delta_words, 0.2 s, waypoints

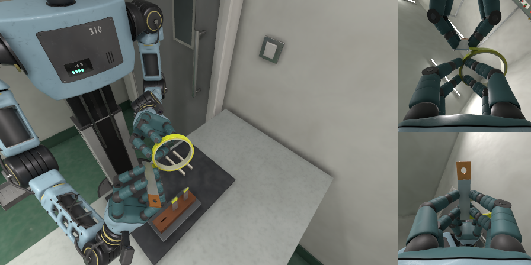R -76 337 176, 48 -78 39, 81 57 14, 14, tips 19 -15 129, 19 15 129, -19 15 130, -19 -15 130. L -64 314 235, 30 -29 -91, 82 57 9, 0, tips 18 7 130, 19 -10 130, -19 -12 132, -19 5 130. Base. Camera 730, 5 75 66, 100 -6 0

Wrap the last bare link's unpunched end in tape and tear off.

R right 0 close 14t500518492i500471483m500470483r500529483 L up 2 away 1 close 1t502481490i498533475m498531481r498471479
